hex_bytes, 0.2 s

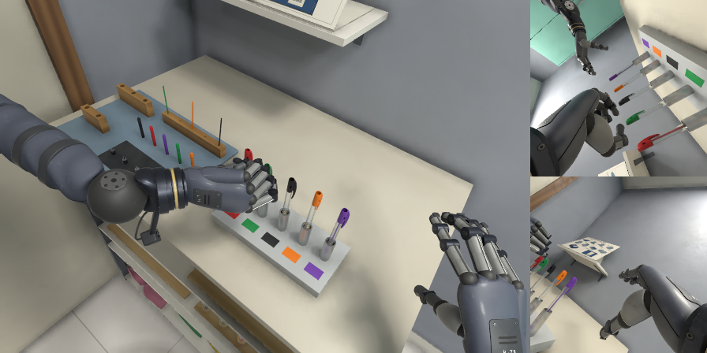R 257 372 216, -6 42 90, -3 -91 42, 96, tips 15 -12 123, 21 106 124, 4 106 125, -13 107 122, -28 104 102. L 24 378 373, 56 11 82, -83 0 56, 8, tips 18 -30 106, 18 -63 108, 6 -43 74, -10 -40 66, -21 -39 60. Base. Camera 553, 6 72 69, 100 -8 0

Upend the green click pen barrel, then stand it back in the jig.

80080080080080080000080080080080080080080080080080080080080080080097280F823800800800E95800800800800800800800800800800800800800800800800800800
